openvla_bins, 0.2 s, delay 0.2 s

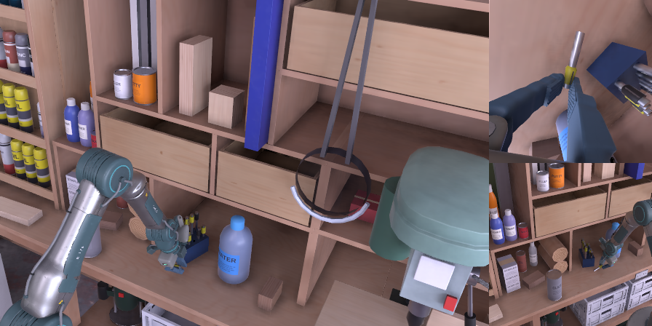R -225 366 1657, 16 63 76, 29 -77 57, 12. Camera 1204, 8 -87 -49

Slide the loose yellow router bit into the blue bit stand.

136 121 129 140 120 105 0
